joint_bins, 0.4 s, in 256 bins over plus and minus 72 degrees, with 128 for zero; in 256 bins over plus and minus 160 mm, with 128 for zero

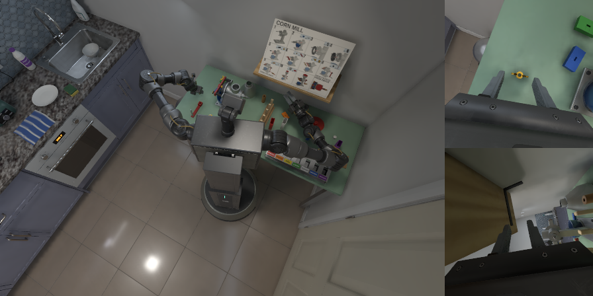R joints -13 69 -14 126 17 17 -23, 474 -315 235, 70 67 25, 9 26 -96, 34. L joints 101 48 -122 111 -48 -21 -43, 563 318 43, 42 -8 -90, -17 -99 0, 59. Torso joints 747. Base. Camera -454 -101 1489, 37 10 -92, 16 -99 -5

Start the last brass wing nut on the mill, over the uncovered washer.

128 128 128 128 128 128 128 79 125 125 128 124 129 128 128 136 128 128 128 128
